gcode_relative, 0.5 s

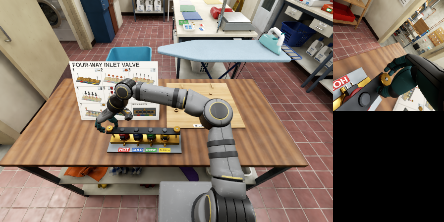R 357 408 969, -1 3 -100, -27 96 3, 37, tips 12 15 104, 20 64 105, 5 64 105. Base. Camera 17 160 1480, 65 0 -76, 1 -100 0

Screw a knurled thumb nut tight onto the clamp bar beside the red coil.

G91 G1 X0.7 Y-0.2 Z-0.8 A0.2 B-0.3 C-0.7 S19.4
M100 (thumb) 0.1 5.4 0.0
M100 (index) 0.0 -8.3 0.0
M100 (middle) 0.0 -7.0 0.0
